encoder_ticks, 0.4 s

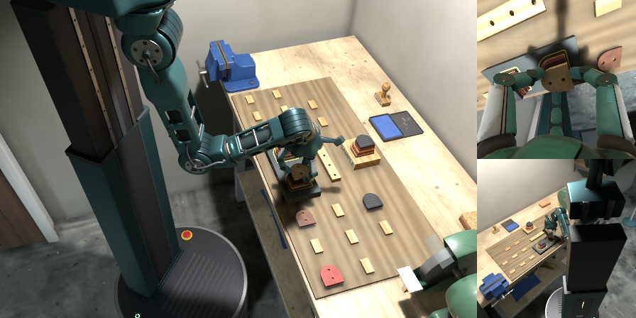R joints -19 5 120 35 -101 132, 373 167 935, 0 0 -100, -16 -99 0, 46, tips 0 -31 152, 27 16 151, -27 15 152. Torso joints 750. Base. Camera 550 -613 1870, -28 60 -75, 91 41 -1
1830,2101,3411,2447,903,3554,46,0,-31,152,27,16,151,-27,15,152,750,0,0,2048

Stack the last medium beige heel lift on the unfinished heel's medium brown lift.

1830,2088,3392,2443,929,3535,31,0,-12,144,4,2,139,-3,1,140,750,0,0,2048
